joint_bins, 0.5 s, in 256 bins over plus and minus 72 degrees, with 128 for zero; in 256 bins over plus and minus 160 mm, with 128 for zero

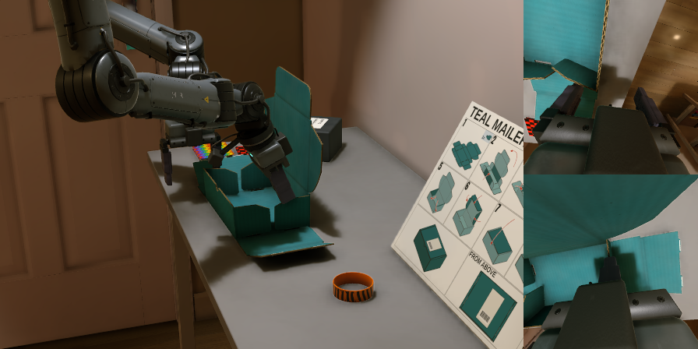R joints 0 18 -42 88 4 -59 41, 418 -119 78, 39 1 -92, 0 -100 -1, 0. L joints 9 24 -50 87 -57 -63 15, 289 113 55, -1 0 -100, -100 -1 1, 94. Torso joints 729. Base. Camera -63 -1580 706, 27 90 -36, 95 -30 -4

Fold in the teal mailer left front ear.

128 128 128 128 128 128 128 2 130 120 127 122 129 124 129 146 128 128 128 128
